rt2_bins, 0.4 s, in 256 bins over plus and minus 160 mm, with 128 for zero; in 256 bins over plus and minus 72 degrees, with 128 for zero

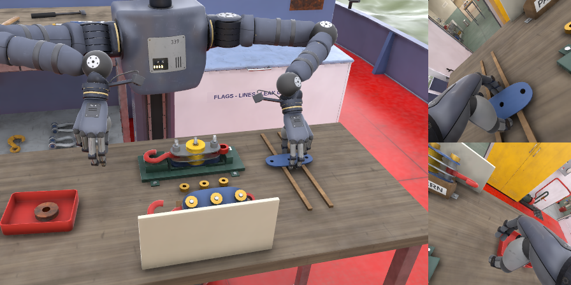R 479 -269 128, 0 0 -100, 94 -35 0, 39, tips 15 20 125, 23 73 126, 6 74 125, -10 40 66, -21 39 59. L 498 269 17, 2 0 -100, -99 12 -2, 58, tips 15 -9 124, 24 -81 125, 7 -83 125, -10 -40 66, -21 -39 60. Base. Camera 1387 -341 734, -78 32 -54, 35 93 4

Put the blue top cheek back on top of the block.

0 128 128 128 128 128 128 153 128 128 128 128 128 128 128 128 128 128 128 128 128 128 128 128 128 128 128 128 128 149 129 112 126 127 134 127 127 135 127 128 128 126 128 128 126 128 128 128
